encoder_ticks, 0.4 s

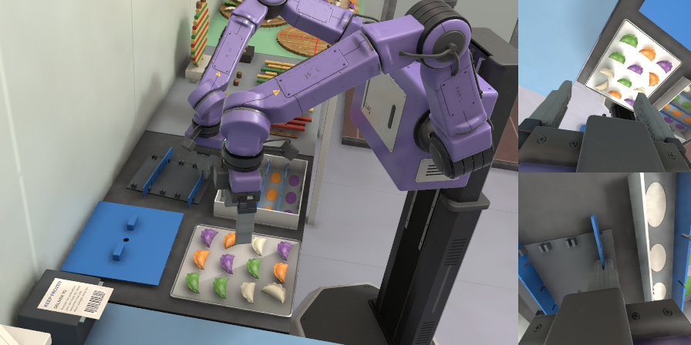R joints 113 25 47 96 92 68 -26, 511 -125 29, 0 0 -100, -90 44 0, 2. L joints 156 6 -4 95 16 -72 17, 520 297 227, 0 0 -100, 0 -100 0, 94. Torso joints 684. Base. Camera 726 1117 926, -23 -79 -57, -97 22 9
3334,2336,2588,3135,3098,2822,1751,2,3827,2112,2008,3127,2227,1228,2236,94,684,0,0,2048

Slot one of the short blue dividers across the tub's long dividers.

3370,2346,2598,3149,3110,2856,1734,0,3828,2112,2008,3128,2227,1229,2236,94,684,0,0,2048
